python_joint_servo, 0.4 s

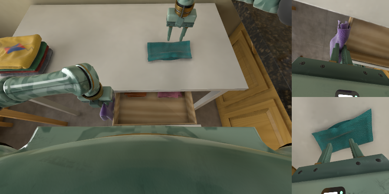R joints 104 18 -111 63 -104 88 -160, 614 -143 895, 1 0 -100, 6 100 0, 50. L joints 55 49 -75 140 100 -125 131, 298 185 825, 1 4 -100, 3 -100 -4, 10. Torso joints 283. Base. Head 0 69. Camera 145 0 1291, 36 0 -93, 0 -100 0
right.servo_j([1.814, 0.309, -1.935, 1.095, -1.807, 1.543, -2.791])
right.gripper.move(0.050)
left.servo_j([0.959, 0.859, -1.309, 2.449, 1.742, -2.188, 2.280])
left.gripper.move(0.010)
torso.move(0.283)
base.move(0.000, 0.000, 0.000)
head.move(0.002, 1.200)

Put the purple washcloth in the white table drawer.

left.servo_j([1.101, 0.622, -1.515, 2.336, 1.854, -2.354, 2.572])
left.gripper.move(0.005)
